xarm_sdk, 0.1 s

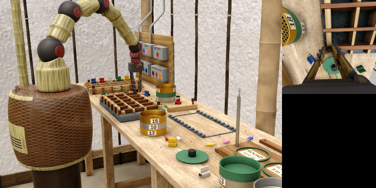R 710 120 80, 1 0 -100, -92 38 -1, 28. Base. Camera -814 -1468 605, 68 69 -25, 71 -71 -3
arm.set_servo_cartesian([709.5, 120.4, 80.2, -179.5, 0.4, -112.5])
arm.set_gripper_position(179)
base.move(0.0, 0.0, 0.0)

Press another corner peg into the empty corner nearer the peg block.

arm.set_servo_cartesian([708.6, 120.4, 80.6, -179.6, 0.2, -112.5])
arm.set_gripper_position(180)
base.move(-0.2, 0.0, 0.0)
